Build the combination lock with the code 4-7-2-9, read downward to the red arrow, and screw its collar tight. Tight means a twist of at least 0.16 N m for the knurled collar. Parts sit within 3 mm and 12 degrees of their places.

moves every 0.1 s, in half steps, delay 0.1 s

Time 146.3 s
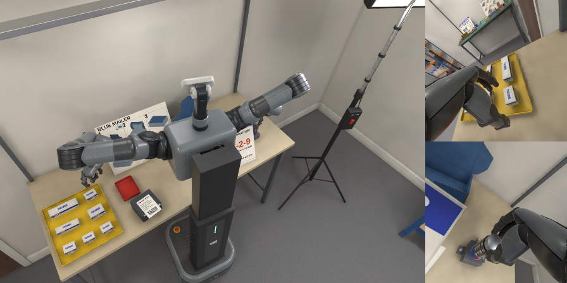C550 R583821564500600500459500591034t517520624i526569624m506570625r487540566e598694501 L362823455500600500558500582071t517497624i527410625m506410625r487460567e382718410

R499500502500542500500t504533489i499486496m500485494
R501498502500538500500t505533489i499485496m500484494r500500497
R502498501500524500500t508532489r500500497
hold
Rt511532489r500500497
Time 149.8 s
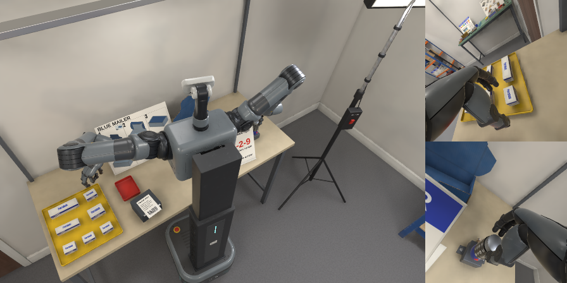C550 R583820565500600500447500585045t517516624i526577624m506577624r487540566e596693506 L362824455500600500558500582071t517497624i527410625m506410625r487460567e382718410

R499500498500448500500
R498500499500434500500
R497502497500436500500
R497502497499462502500t500502499
R498500499499486502500
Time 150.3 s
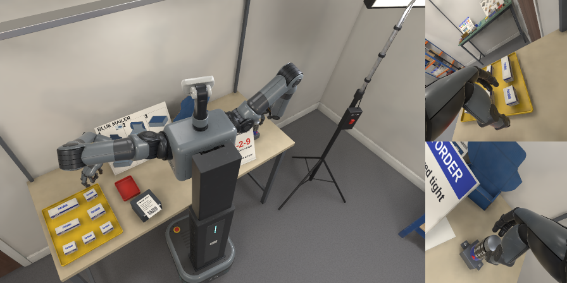C550 R583821564501600500413501550045t517516624i526577624m506577624r487540566e594695514 L362823455500600500558500582071t517497624i527410625m506410625r487460567e382718410

hold
hold
Rt499502500
hold
R499500504
R497500503t500503500
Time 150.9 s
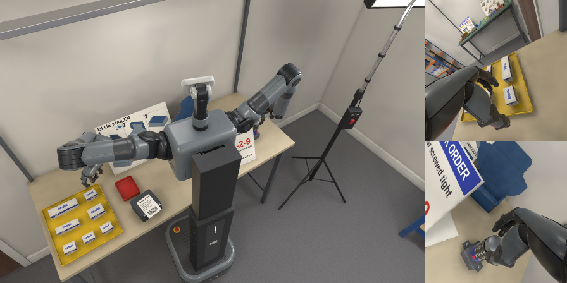C550 R582821564500600500412500548045t517516623i526577624m506577624r487540566e594695515 L362823455500600500558500582071t517497624i527410625m506410625r487460567e382718410

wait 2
Rt500502500i500499500m500499500
R499500502t500501500i500496500m500495500
R499500502
Rt500501500i500496500m500495500
Rt500501500i500496500m500495500
